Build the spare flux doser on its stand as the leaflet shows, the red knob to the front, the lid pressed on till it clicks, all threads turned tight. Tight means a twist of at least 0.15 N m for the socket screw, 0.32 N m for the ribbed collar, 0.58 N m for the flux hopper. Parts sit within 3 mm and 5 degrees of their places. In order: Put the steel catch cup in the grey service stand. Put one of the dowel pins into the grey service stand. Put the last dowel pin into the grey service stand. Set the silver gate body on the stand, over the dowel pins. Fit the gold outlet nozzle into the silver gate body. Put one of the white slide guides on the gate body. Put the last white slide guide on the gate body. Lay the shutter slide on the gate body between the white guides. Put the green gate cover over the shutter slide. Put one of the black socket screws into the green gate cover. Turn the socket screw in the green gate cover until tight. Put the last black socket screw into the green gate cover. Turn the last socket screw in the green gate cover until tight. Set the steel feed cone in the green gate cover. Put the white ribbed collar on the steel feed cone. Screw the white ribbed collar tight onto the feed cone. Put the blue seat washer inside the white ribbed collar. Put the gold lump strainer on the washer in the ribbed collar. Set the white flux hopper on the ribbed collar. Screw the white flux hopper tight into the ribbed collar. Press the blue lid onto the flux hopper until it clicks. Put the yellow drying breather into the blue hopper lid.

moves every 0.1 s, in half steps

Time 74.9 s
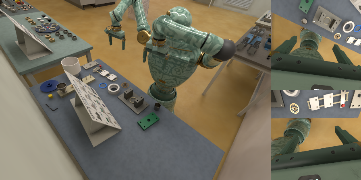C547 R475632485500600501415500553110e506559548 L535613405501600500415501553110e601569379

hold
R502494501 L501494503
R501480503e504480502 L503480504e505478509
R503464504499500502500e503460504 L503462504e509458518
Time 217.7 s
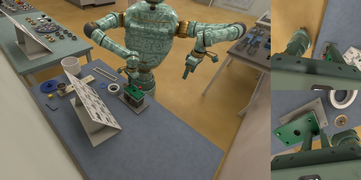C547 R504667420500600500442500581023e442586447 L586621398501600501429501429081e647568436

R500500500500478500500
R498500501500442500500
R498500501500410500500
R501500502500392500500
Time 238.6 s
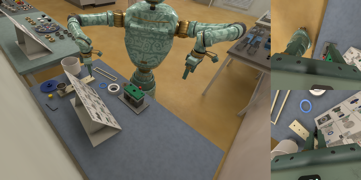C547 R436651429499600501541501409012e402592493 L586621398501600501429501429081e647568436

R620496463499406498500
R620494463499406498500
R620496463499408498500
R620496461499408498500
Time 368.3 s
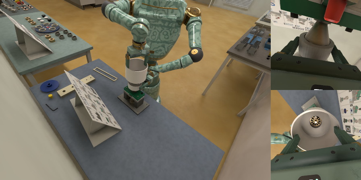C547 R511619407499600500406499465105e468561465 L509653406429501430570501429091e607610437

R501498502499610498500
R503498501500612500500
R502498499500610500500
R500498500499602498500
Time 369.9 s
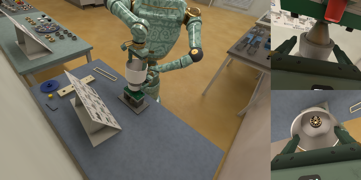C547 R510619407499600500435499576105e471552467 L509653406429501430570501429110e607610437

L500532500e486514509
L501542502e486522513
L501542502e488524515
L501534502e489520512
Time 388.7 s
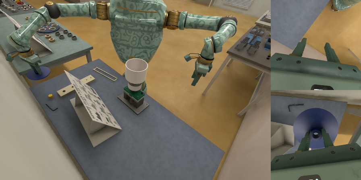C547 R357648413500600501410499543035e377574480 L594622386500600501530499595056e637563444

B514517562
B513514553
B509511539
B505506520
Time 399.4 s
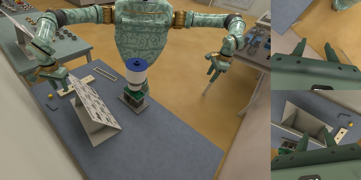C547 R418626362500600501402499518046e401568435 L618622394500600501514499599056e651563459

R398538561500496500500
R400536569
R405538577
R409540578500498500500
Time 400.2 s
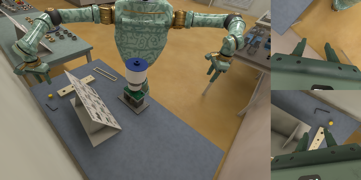C547 R376646393500600501401500514046e384577464 L618622394500600501514499599056e651563459

R428580563500498502500
R437590554
R447602546500498500500
R458608537500498500500e507524480
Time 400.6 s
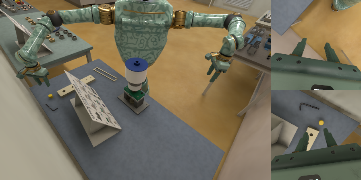C547 R363665405501600501401500512046e383581468 L618621395500600501514499599056e651563459

R472608526e512530465
R483598515
R492576507
R498550502
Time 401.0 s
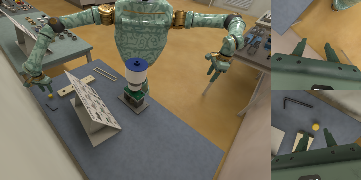C547 R358685409501600501401500512046e386588461 L618622394500600501514499599056e651563459

R500524500
R500508500
hold
hold
hold
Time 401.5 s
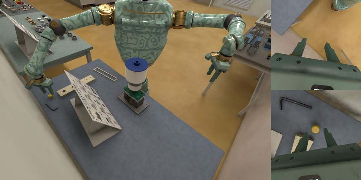C547 R358688409500600501401500512046e387590459 L618622394500600501514499599056e651563459

hold
R502498500500498500500
R502498498
hold
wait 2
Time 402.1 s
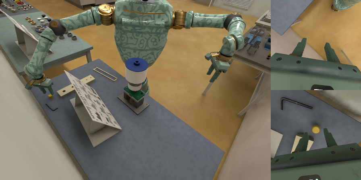C547 R358688408500600501401500511046e387590459 L618622394500600501514499599056e651563459

R500520502
R500538502
R500540500
R500530498
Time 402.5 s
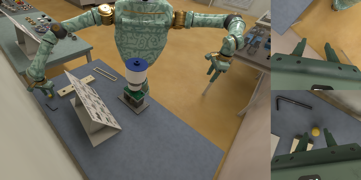C547 R359693409500600501401500511046e389594456 L618622394500600501514499599056e651563459

R500516500
hold
hold
R500498500498500500460
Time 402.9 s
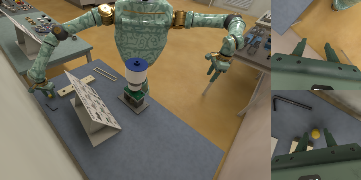C547 R359696409500600501401500511046e390596455 L618622394500600501514499599056e651563459

R500498500498500500460
R500498502500500500466
hold
hold
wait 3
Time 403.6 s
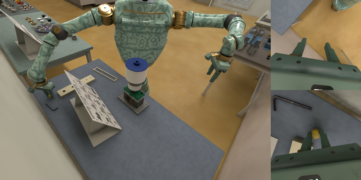C547 R358696409500600501401500511024e390596456 L618622394500600501514499599056e651563459

R502462498
R504422496
R509388491
R521378485
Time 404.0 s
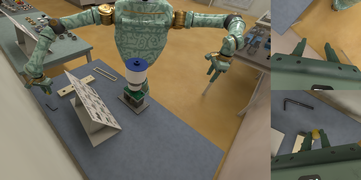C547 R359683407500600500401500511024e386587462 L618622394500600501514499599056e651563459

R532378474
R542382465
R553390454e498468500
R565398446e505470482
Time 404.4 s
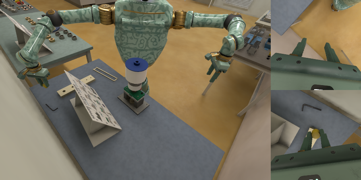C547 R367659400500600500401500511024e383579467 L618622394500600501514499599056e651563459

R574408437
R580422433
R585432426
R587440424500498500500
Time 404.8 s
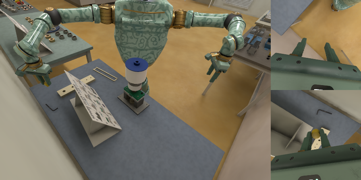C547 R384642386500600500401500511024e386575458 L618622394500600501514499599056e651563458

R591448424
R595454423e545472419
R599456425e551472422
R602454431e553474430
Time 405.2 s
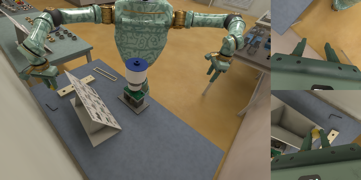C547 R403632371499600501401499510024e395570442 L618622394500600501514499599056e651563459

R608454443
R611454454
R616452468500498500500
R617450482
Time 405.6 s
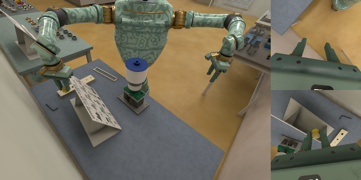C547 R426623360499600500400499510024e407564430 L618622394500600501514499599056e651563459

R620450500
R619450516
R616452532
R611454545500498498500e530454492
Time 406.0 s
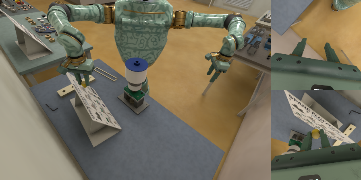C547 R451612362499600500400499509024e415557425 L618622394500600501514499599056e651563459

R608456557
R603456567
R601460577
R598462580
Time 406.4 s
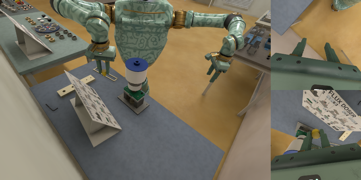C547 R473604376499600499400499509024e420547425 L618622394500600501514499599056e651563459

R596464582
R598466584
R598472584
R598478586
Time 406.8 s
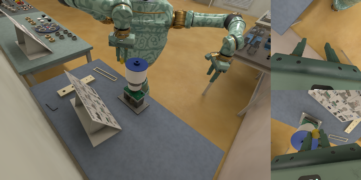C547 R493597392499600499400499509024e429537426 L618622394500600501514499599056e651563459

R594494582
R583510573
R557522548502498498500
R530528524
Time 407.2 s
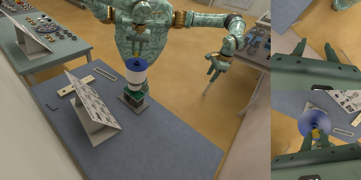C547 R509598407499600499400499508024e440532425 L618622395500600501514499599056e651563459

R509520507
hold
hold
hold
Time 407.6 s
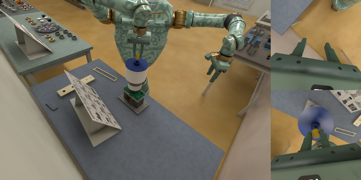C547 R510601407500600500400500508024e441534424 L618622394500600501514499599056e651563459

hold
R500514500
R500528500
R500528500
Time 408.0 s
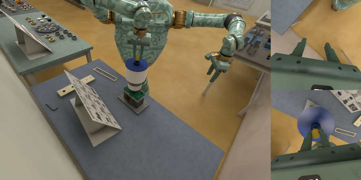C547 R510604407500600500400499508024e441535423 L618622394500600501514499599056e651563459

R500520500
R498520500
R498520502
R500512502
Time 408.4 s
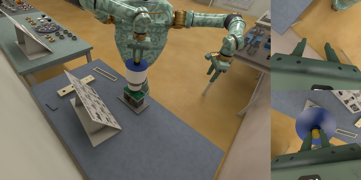C547 R510608407499600500400499508024e441537421 L618622394500600501514499599056e651563459

hold
R500500502
hold
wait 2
R500500500500500502516
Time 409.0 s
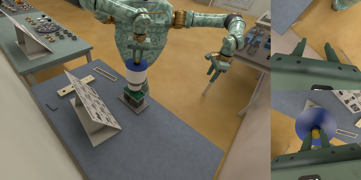C547 R510609407500600500400500508024e441538421 L618622394500600501514499599056e651563459

hold
R500500502500500500500
hold
R498486500
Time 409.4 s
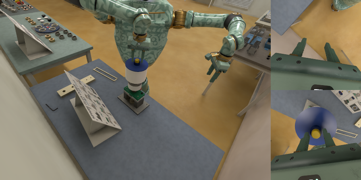C547 R510609407499600500400499508040e441537421 L618622394500600501514499599056e651563459

R498462500
R484448505
R461448515
R431462523
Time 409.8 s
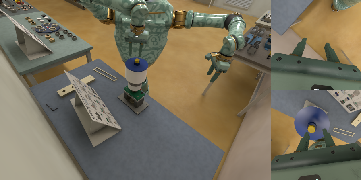C547 R507600408499600500400499508040e437533425 L618622394500600501514499599056e651563459

R406480530
R390494535
R384500538
R384502538
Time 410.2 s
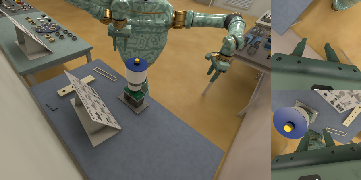C547 R483597416500600500400500508040e417534436 L618622394500600501514499599056e651563459

R386502538
R400502535
R424502527
R451502517
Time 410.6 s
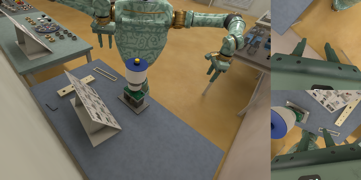C547 R464598422500600500400500508040e399541450 L618621395500600501514499599056e651563459

R478500507
hold
R500500500
hold
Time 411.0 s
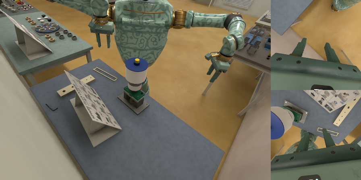C547 R463598422499600500400499508040e397542452 L618622394500600501514499599056e651563459

hold
hold
R498500502
hold
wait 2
